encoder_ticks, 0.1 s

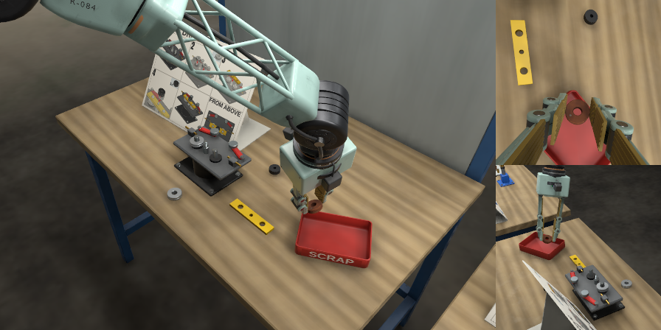R joints 35 54 75 27 46 52, 906 -478 107, 30 19 -93, 93 -27 24, 38. Torso joints 155. Camera 350 -854 802, 51 54 -67, 73 -69 0
2446,2660,2900,2355,2576,2634,38,155

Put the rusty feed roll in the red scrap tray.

2489,2685,2891,2483,2578,2752,29,155
